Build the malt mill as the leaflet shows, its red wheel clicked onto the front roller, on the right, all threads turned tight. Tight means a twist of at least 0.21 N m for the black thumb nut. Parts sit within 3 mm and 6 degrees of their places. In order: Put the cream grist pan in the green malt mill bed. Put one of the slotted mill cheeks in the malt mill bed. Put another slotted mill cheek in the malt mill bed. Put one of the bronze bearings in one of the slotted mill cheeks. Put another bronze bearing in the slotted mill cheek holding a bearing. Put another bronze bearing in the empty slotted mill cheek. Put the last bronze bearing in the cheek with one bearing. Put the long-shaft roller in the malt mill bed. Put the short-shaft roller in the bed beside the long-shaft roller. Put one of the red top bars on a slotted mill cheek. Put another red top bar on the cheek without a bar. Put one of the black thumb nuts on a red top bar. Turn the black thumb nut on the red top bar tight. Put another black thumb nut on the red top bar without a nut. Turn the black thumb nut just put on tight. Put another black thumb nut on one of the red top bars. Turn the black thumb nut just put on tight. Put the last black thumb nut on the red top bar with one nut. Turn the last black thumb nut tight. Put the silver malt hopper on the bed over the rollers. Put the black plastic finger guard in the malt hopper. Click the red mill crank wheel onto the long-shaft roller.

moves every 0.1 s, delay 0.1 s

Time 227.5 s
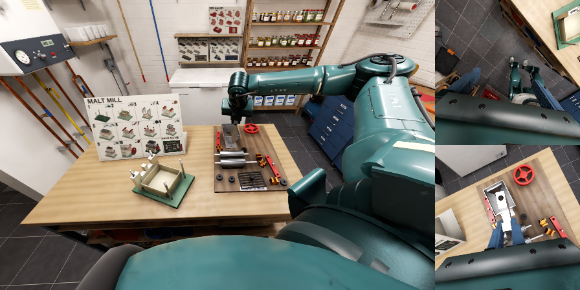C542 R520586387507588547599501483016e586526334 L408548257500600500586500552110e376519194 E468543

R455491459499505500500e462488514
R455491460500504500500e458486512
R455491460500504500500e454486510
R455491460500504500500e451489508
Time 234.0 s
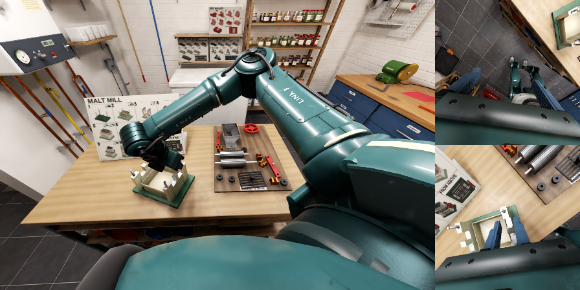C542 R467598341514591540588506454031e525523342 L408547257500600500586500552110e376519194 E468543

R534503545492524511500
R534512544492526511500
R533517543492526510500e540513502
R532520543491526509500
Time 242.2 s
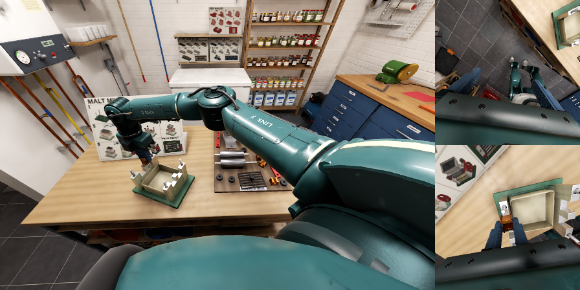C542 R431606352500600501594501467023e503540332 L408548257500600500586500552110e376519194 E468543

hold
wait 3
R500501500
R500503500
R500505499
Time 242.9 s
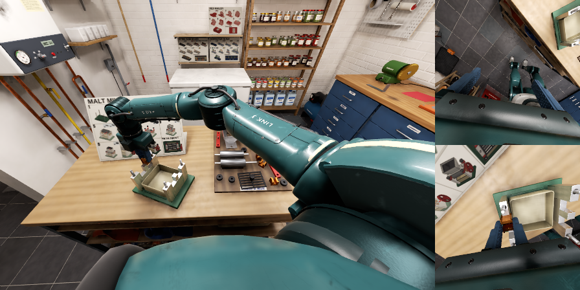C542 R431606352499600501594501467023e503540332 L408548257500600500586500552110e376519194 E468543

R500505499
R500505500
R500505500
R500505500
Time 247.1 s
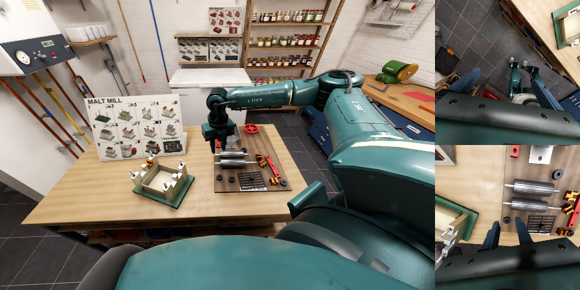C542 R506603360500600501593500538033e577535340 L408548257500600500586500552110e376519194 E468543

R558515507499485500500e542505475
R557516506500486500500
R556517506500487499500
R555519506499488499500
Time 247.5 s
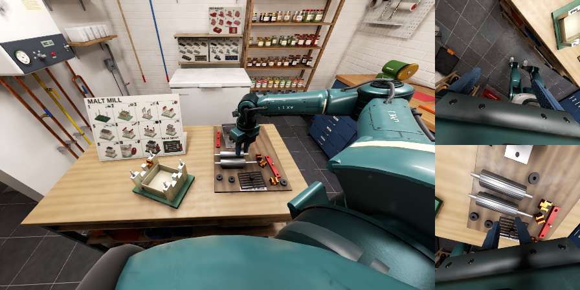C542 R531609363499600500582500558033e596537329 L408548257500600500586500552110e376519194 E468543

R550519506500490500500
R540520505500493500500
R527519503500495500500
R513516502
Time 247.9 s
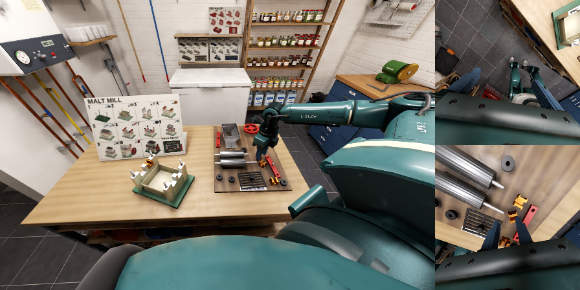C542 R552618365500600500572500569033e606539320 L408548257500600500586500552110e376519194 E468543

R504513501
R500507500
hold
hold
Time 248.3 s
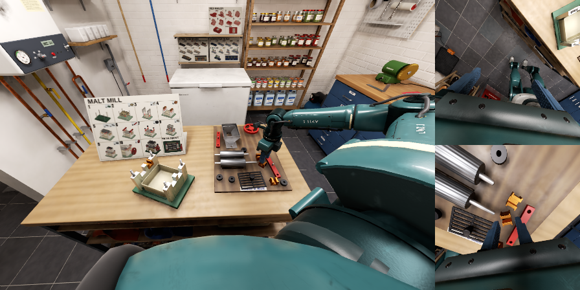C542 R555624366500600500571500571033e606540319 L408548257500600500586500552110e376519194 E468543

hold
R499506499
R499513498500500499500
R499516499
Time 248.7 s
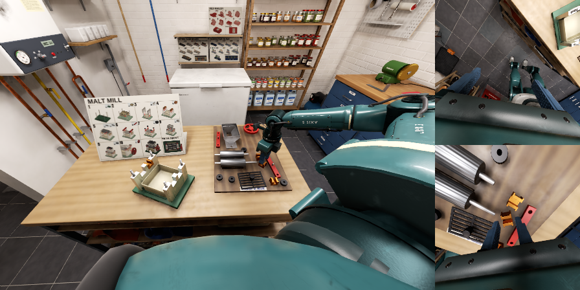C542 R555625366500600500571500571033e606540319 L408548257500600500586500552110e376519194 E468543

R500514500
R500512500
R500510500
hold
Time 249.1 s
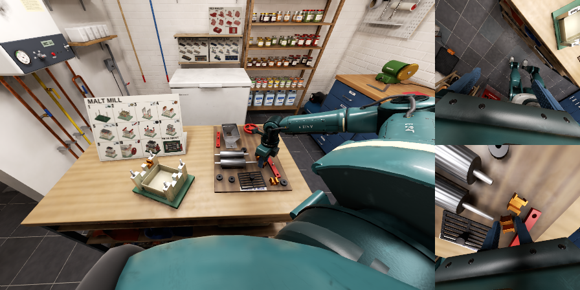C542 R555631366501600500571500571033e604541321 L408548257500600500586500552110e376519194 E468543

hold
R500500500
R500500500501500500467
hold
hold
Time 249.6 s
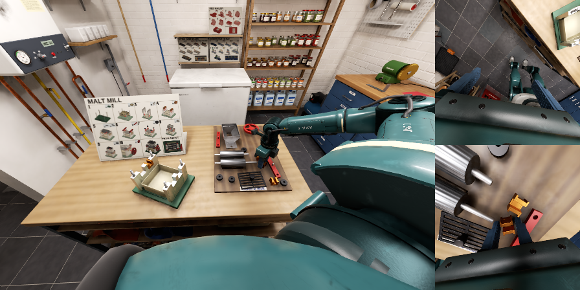C542 R555632365501600501571499571028e604542322 L408548257500600500586500552110e376519194 E468543

hold
hold
hold
R500493500
R500484500
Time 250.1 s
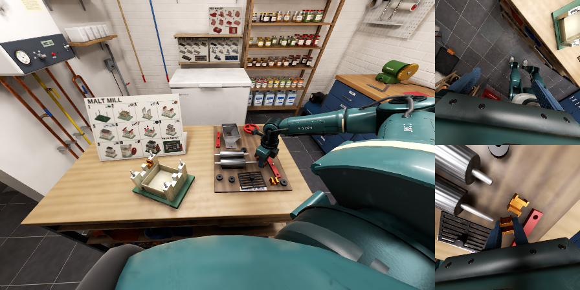C542 R555632365501600501571499571023e604542322 L408548257500600500586500552110e376519194 E468543

R498474500500501500500
R494466499500504500500
R484458498499507500500
R474454496499509500500
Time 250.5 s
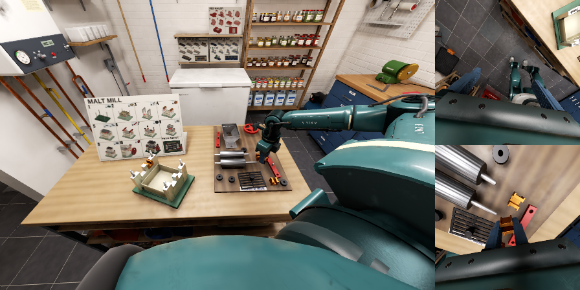C542 R554622365501600501573499569023e606540319 L408548257500600500586500552110e376519194 E468543

R462457493500510500500e489492514
R453464491500512500500e480490521 Le501498499
R447473491500514500500
R443481490500515500500
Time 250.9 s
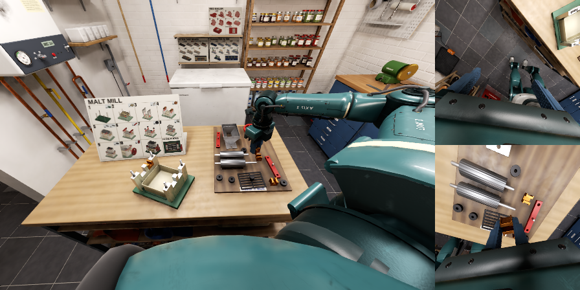C542 R538604362500600501582499557023e602537324 L408548257500600500586500552110e376519194 E468543

R440488489500515500500
R440492488500516501500
R439495488500516501500e450492525
R439497489500516501500
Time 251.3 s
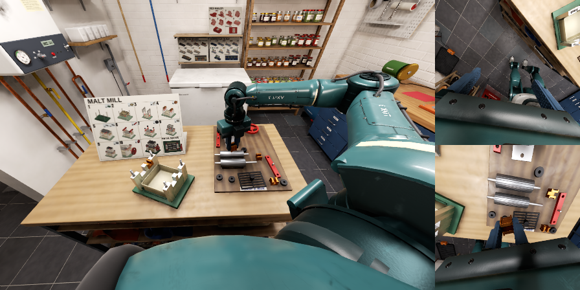C542 R513597358500600500593499537023e584534337 L408547257500600500586500552110e376518193 E468543

R439497489500517501500
R440498488500517501500
R440498488501517500500
R439497488501516500500
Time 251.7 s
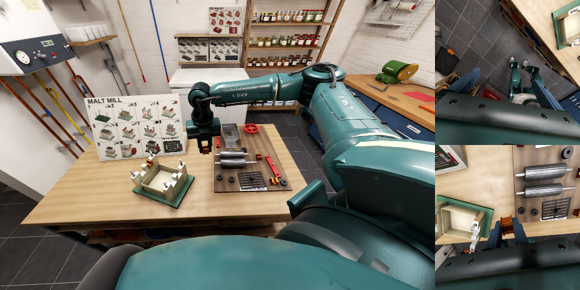C542 R487596353500600500599500513023e561532345 L408548257500600500586500552110e376518193 E468543

R439498488500516501500
R439498488500515501500
R440500489500514501500e440498489
R440502489501513501500e441500484
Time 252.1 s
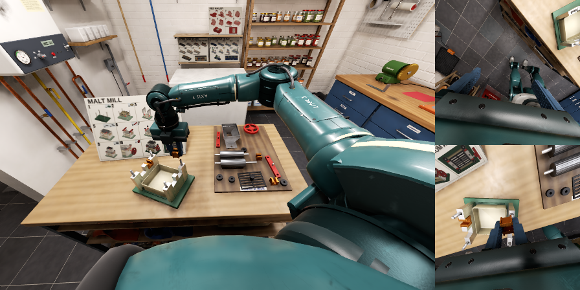C542 R461595348500600499599500489023e535533345 L408548257500600500586500552110e376518193 E468543

R442505490501512501500
R446508490500510501500
R458514492500507501500
R470517495501505501500
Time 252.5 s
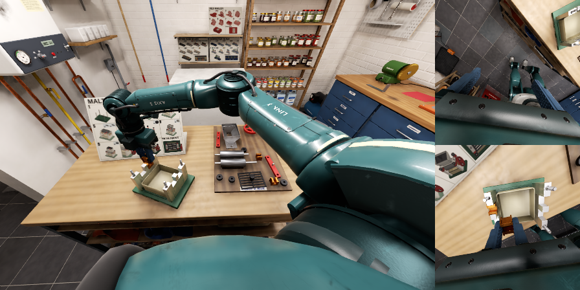C542 R436598343500600499596500471023e510535337 L408548257500600500586500552110e376518194 E468543

R485516498
R495512500501501500500
R500507502
R500502501
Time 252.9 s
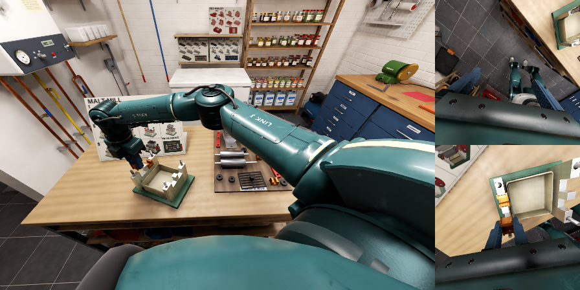C542 R427604342499600500594501467023e501539331 L408548257500600500586500552110e376518194 E468543

hold
hold
R501501500
R501502501
R501504501
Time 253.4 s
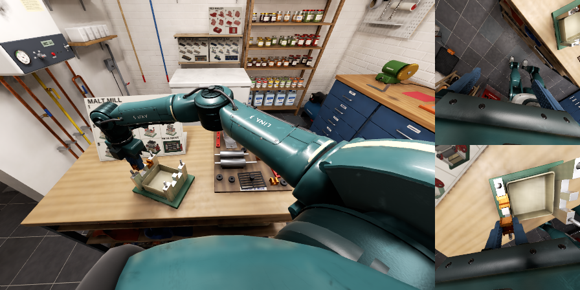C542 R427605342499600500594501467023e501540331 L408548257500600500586500552110e376518193 E468543

R500505500
R500505500
R500505500
R500505500499500501500
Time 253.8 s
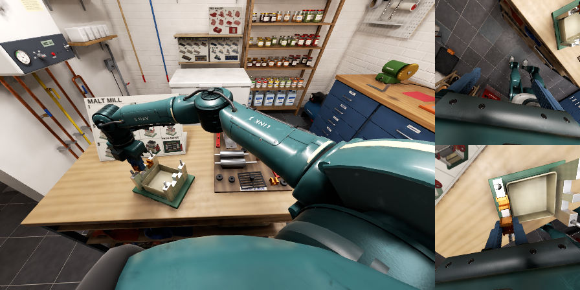C542 R427607342499600500594501467023e501541331 L408548257500600500586500552110e376518193 E468543

R500505499
R500500500500500500500
hold
hold
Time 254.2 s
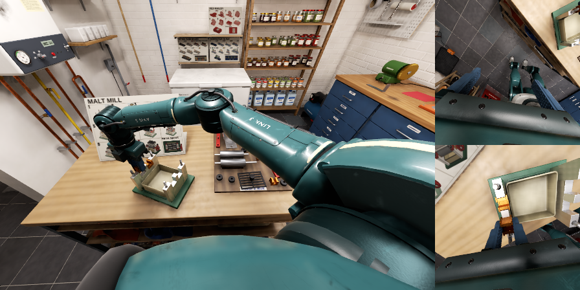C542 R427607342499600500594501467023e501541331 L408548257500600500586500552110e376518193 E468543

hold
hold
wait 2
R500500499500501500500
R500501498
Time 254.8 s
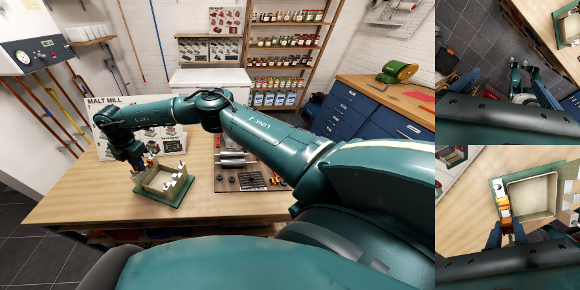C542 R427607342499600500594501466023e501541331 L408548257500600500586500552110e376518193 E468543

R500501499
R499500500
R499500501
R500500501
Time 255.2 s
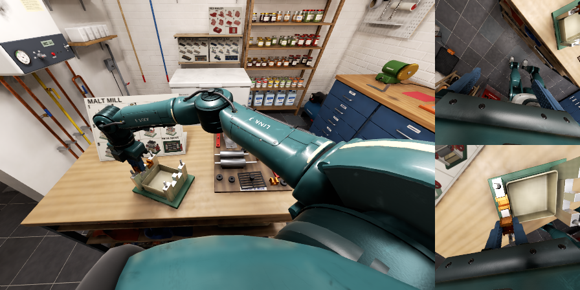C542 R427608342499600500594501466023e501541331 L408548257500600500586500552110e376518193 E468543

hold
R501499500
hold
R501500499
hold
